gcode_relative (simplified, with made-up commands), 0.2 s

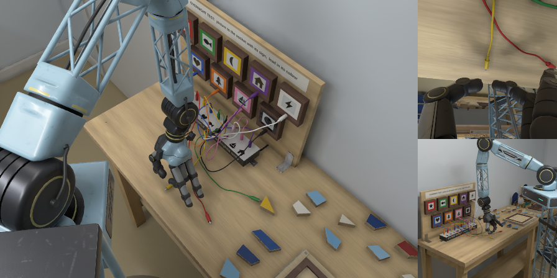R 365 -216 61, -25 22 -94, -74 -67 4, 16, tips 0 -21 158, 30 119 162, 0 19 160, -30 125 157. Base. Camera -302 -284 1156, 60 -6 -80, -10 -99 0

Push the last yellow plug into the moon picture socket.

G91 G1 X-0.1 Y0.7 Z0.2 A0.1 B0.3 C-0.4 S16.4
M100 (index) 0.0 -1.0 0.9
